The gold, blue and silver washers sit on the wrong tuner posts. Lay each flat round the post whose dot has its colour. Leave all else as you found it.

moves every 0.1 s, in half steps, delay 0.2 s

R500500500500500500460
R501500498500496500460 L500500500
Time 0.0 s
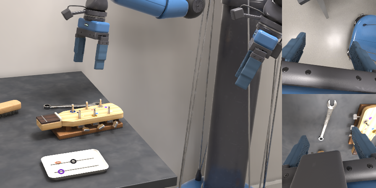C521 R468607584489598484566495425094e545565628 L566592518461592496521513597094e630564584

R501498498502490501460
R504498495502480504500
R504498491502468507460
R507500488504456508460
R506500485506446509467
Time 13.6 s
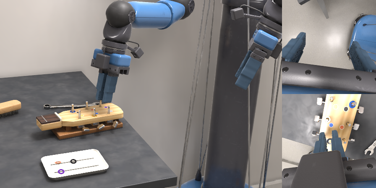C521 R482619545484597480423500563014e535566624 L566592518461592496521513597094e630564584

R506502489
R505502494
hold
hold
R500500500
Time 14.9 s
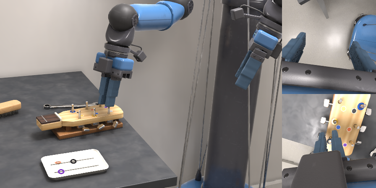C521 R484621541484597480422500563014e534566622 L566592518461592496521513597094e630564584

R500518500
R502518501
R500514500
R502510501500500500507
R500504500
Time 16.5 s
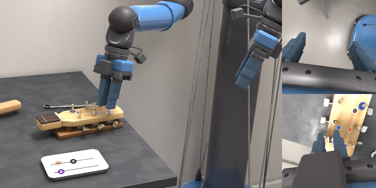C521 R484620541484597480422500563021e534566621 L566592518461592496521513597094e630564584

R466496485500492500500
R469506487500492500500
R477510491500494500500
R489508494
R497502498
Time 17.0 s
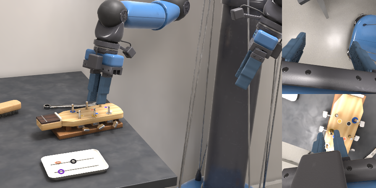C521 R476618538485597479419500558021e530565616 L566592518461592496521513597094e630564584

hold
hold
R498504499
R498512496
R496520495
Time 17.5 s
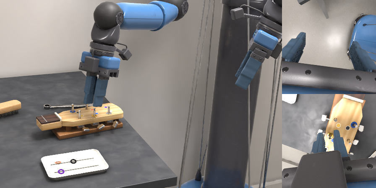C521 R475619537485597479418500557021e530565615 L566592518461592496521513597094e630564584

R498524496
R498522499
R500520500
R500514500
R500508500
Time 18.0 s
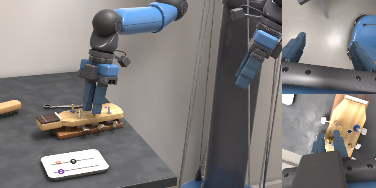C521 R475624536485597479418500557021e529565615 L566592518461592496521513597094e630564584

hold
R500502500
R500500500502498501492
hold
R500500500500500500500
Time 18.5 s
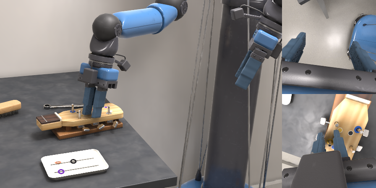C521 R475626536485597479418500557021e529565614 L566592518461592496521513597094e630564584

hold
hold
hold
R502500501500500500504
hold
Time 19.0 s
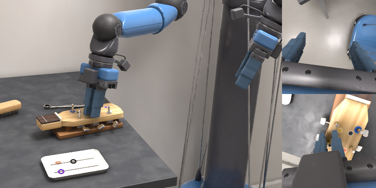C521 R475626536485597479418500557014e529565614 L566592518461592496521513597094e630564584

hold
hold
hold
hold
hold
hold
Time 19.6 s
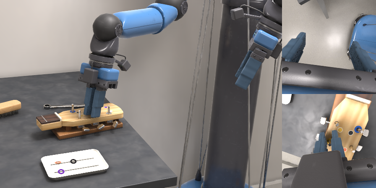C521 R475626536485597479418500557018e529565614 L566592518461592496521513597094e630564584

hold
hold
hold
R500500500500500500496
hold
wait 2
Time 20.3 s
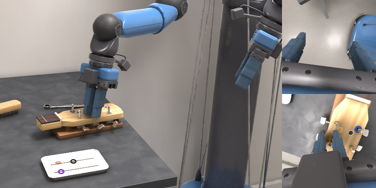C521 R475626536485597479418500557017e529565614 L566592518461592496521513597094e630564584

hold
R500498500
R500494500
R500490500
R500486500
R500484500
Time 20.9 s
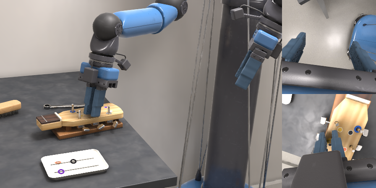C521 R475625536485597479418500557014e529565614 L566592518461592496521513597094e630564584

R500482500
R500480500
R500482500
R500488500
R500492500
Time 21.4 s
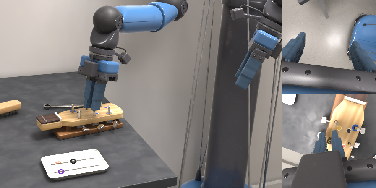C521 R475621536485597479418500557014e529565615 L566592518461592496521513597094e630564584

hold
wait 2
R498498499
R494496498
R489496494
R486498492
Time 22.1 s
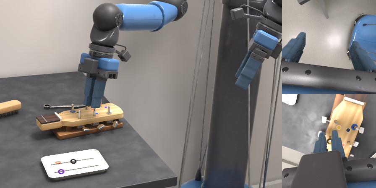C521 R475619536485597479418500557014e529565614 L566592518461592496521513597094e630564584

R482498491
R479498492
R480498490
R480500490
R482502491
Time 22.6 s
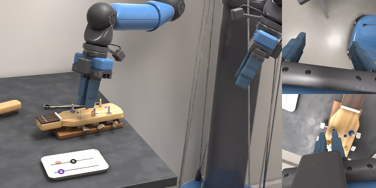C521 R470619534485597479418500557014e526564610 L566592518461592496521513597094e630564584

R484500491
R489502494
R492502497
hold
hold
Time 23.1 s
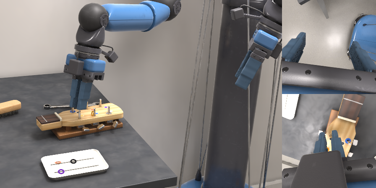C521 R466619532485597479418500557014e523564608 L566592518461592496521513597094e630564584

hold
R505500504500504500495
R510500507500510500500
R517500510500516500500
R522500514500522500500
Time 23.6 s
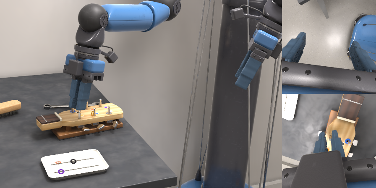C521 R466619532484597480420500560012e524564608 L566592518461592496521513597094e630564584

R527500517500526500500
R531498518499530502500
R533500519500532500500
R531500518498530499500
R527500517500528500500
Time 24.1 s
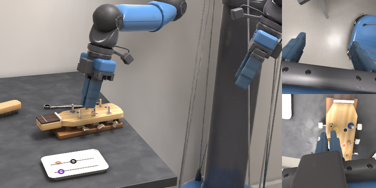C521 R474619537479597484438500578008e529565614 L566592518461592496521513597094e630564584

R524500515500524500500
R517498510500518500500
R511500508500512500500
hold
R502500501
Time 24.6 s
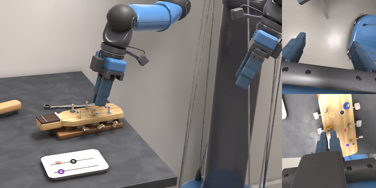C521 R480619540476596488455500589008e532565618 L566592518461592496521513597094e630564584

hold
hold
R500506500
R500514500501500498500
R500520500
R500520500
